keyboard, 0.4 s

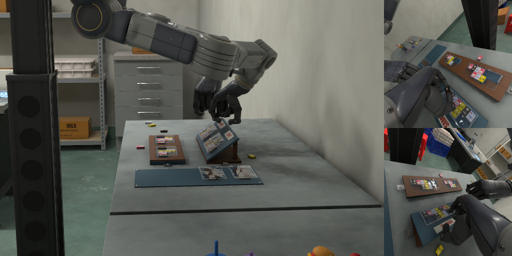R 97 308 1622, 0 100 -2, -72 1 70, 17, tips 17 24 107, 17 70 108, 7 44 74, -10 40 66, -21 39 60. L 27 306 1791, -10 99 4, 35 0 94, 11, tips 18 -29 107, 18 -64 108, 6 -45 64, -10 -41 58, -22 -41 52. Base. Camera 407, 0 19 98, 100 0 0

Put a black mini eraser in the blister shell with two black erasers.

R> d57 f12 s1 e14 L> a64 f20 s80 k4 e33 j3 x11
